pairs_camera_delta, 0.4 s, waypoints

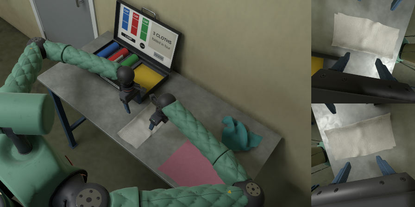R 5 95 1463, -21 47 86, 64 -59 48, 76. L -112 14 1520, 14 71 69, -64 60 -48, 76. Base. Camera 1317, 3 -61 -79

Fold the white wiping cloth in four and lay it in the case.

R: position x=-26 y=+25 z=+64 | L: position x=+16 y=+58 z=+41 rotation rx=-0.1 ry=-0.2 rz=+0.0 | base forward=+0 left=+0 turn_left=+0.0
